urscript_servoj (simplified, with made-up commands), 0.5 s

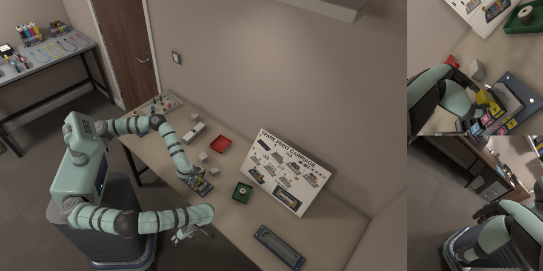R joints 120 50 -127 61 -98 140 -53, 523 -310 180, 0 1 -100, -96 -30 0, 63, tips 13 2 105, 18 77 106, 3 77 105. L joints 109 29 -102 78 -135 100 -92, 592 69 80, -2 1 -100, -70 -71 1, 16, tips 12 -19 104, 13 -56 106, 5 -38 53. Torso joints 224. Base. Camera 610 -723 1314, 1 67 -74, 100 -2 -1
right: servoj([2.0861, 0.8718, -2.2221, 1.0716, -1.7138, 2.4369, -0.9289])
right: rq_move(56)
right: set_thumb([0.013, 0.002, 0.105])
right: set_index([0.018, 0.077, 0.106])
right: set_middle([0.003, 0.077, 0.105])
left: servoj([1.8973, 0.5066, -1.7844, 1.3611, -2.3648, 1.7520, -1.6082])
left: rq_move(206)
left: set_thumb([0.012, -0.019, 0.104])
left: set_index([0.013, -0.056, 0.106])
left: set_middle([0.005, -0.038, 0.053])
set_torso([0.224])
set_base([0.000, 0.000, 0.0000])

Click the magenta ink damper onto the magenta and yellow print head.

right: servoj([2.0835, 0.8694, -2.2221, 1.0688, -1.7133, 2.4365, -0.9299])
right: set_thumb([0.013, 0.001, 0.105])
right: set_index([0.018, 0.077, 0.105])
left: servoj([2.0022, 0.5536, -1.7708, 1.3815, -2.3012, 1.8024, -1.6833])
left: rq_move(182)
left: set_thumb([0.013, -0.015, 0.104])
left: set_index([0.012, -0.064, 0.106])
left: set_middle([0.005, -0.036, 0.062])
set_base([0.000, 0.000, 0.0002])
